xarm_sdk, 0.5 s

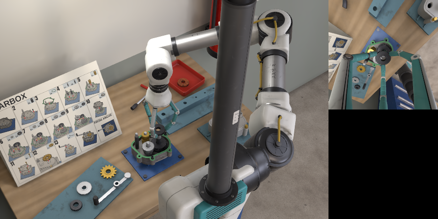R 442 -129 148, 0 1 -100, -99 -16 0, 43, tips 0 -28 199, 24 13 199, -24 14 199. Base. Camera -408 406 1342, 56 -37 -74, -54 -84 1
arm.set_servo_cartesian([441.6, -129.4, 147.7, -179.9, 0.4, -80.5])
arm.set_gripper_position(209)
arm.move_thumb(0.0, -28.3, 199.5)
arm.move_index(23.8, 13.4, 199.4)
arm.move_middle(-24.4, 14.1, 199.2)
base.move(0.0, 0.0, 0.0)

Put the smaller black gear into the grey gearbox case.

arm.set_servo_cartesian([440.8, -131.2, 141.6, -180.2, 0.0, -80.2])
arm.set_gripper_position(138)
arm.move_thumb(0.0, -21.7, 197.8)
arm.move_index(16.5, 9.8, 197.3)
arm.move_middle(-17.0, 9.4, 197.2)
base.move(0.0, 0.2, 0.0)
